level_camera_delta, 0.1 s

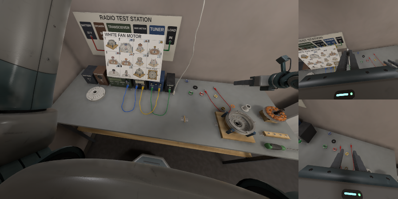R 552 433 437, -2 75 66, 100 1 3, 37. L 196 61 504, 11 74 67, 99 1 -17, 11. Base. Camera 662, 0 81 59, 100 0 0

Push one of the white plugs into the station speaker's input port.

R500500500500500500500 L494485501500500500489 B500500500
